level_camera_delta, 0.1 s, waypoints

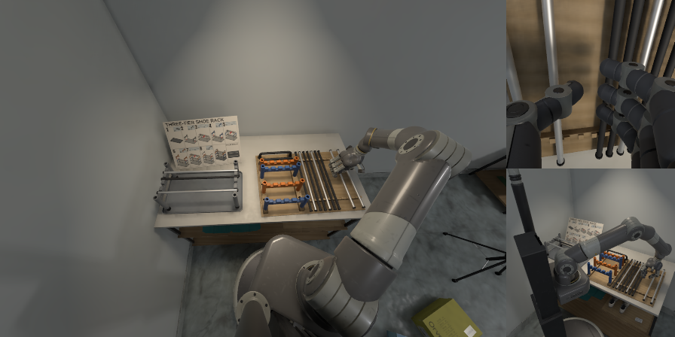R 495 834 536, -21 98 -1, -98 -21 -7, 16, tips 0 -21 176, 30 18 178, 0 19 178, -30 19 178. Base. Head 24 57. Camera 912, 0 83 55, 100 0 0

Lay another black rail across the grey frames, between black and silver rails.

R468498498499500514501t500500500i500499500m500500500r500500500 E496499
